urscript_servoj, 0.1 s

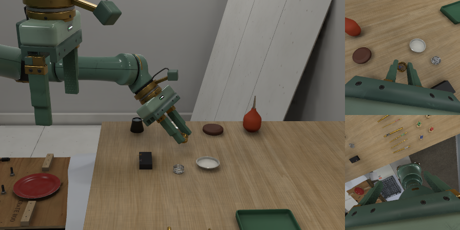R joints 131 3 -91 85 -97 115 -135, 406 42 279, 0 0 -100, 0 -100 0, 110. L joints 26 65 -15 98 85 -61 2, 569 438 41, 67 -17 -73, -40 -90 -16, 25. Torso joints 272. Camera 617 -516 512, -7 91 -40, 100 9 3
servoj([2.2913, 0.0490, -1.5835, 1.4849, -1.6982, 2.0061, -2.3581]) # right
rq_move(0) # right
servoj([0.4597, 1.1404, -0.2567, 1.7064, 1.4769, -1.0692, 0.0306]) # left
rq_move(198) # left
set_torso([0.272])

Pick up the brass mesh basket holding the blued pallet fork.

servoj([2.2907, 0.0499, -1.5833, 1.4852, -1.6979, 2.0059, -2.3583]) # right
servoj([0.6508, 1.0805, -0.3762, 1.6647, 1.4762, -1.2764, 0.0256]) # left
rq_move(206) # left
